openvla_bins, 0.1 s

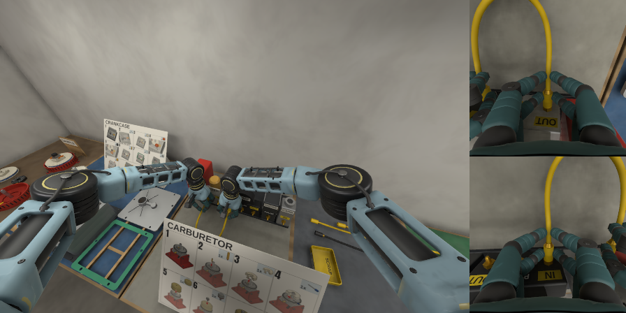R -25 238 670, -9 75 66, -95 -26 17, 4, tips 19 -8 132, 19 12 132, -19 14 130, -19 -12 130. L -137 218 694, 7 79 62, -95 -14 29, 3, tips 19 10 132, 19 -9 132, -19 -12 131, -19 13 131. Base. Camera 677, 0 -75 -66

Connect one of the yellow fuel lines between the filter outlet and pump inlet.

128 128 128 128 128 128 0 128 131 125 128 124 123 128 124 124 128 132 123 129 127 128 128 128 128 0 128 128 128 128 128 128 128 128 128 128 128 128 128 128 128
